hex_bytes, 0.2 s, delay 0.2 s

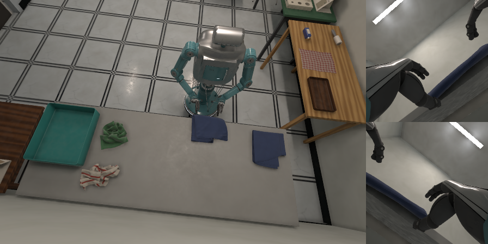R 212 1390 696, 3 11 -99, 1 -99 -11, 70, tips 15 4 124, 21 89 125, 4 89 125. L 411 1397 677, -23 11 -97, 3 99 11, 69, tips 15 -5 125, 21 -89 126, 4 -89 125. Base. Camera 2195, 6 92 38, 100 -6 0

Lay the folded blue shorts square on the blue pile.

7F083090580080080062F8018088008007C88068007D68007F87ED91080080080066A8027FA80080182380080082A800800800800
